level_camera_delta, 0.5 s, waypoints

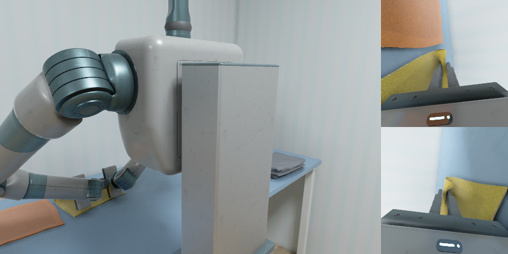R -421 535 1158, -65 39 65, 27 92 -28, 16. L -519 535 1057, -65 39 65, -28 -92 28, 14. Base. Camera 563, 0 22 98, 100 -1 0

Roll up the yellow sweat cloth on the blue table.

R508501493501500501500 L507501493499501501499 B500500500
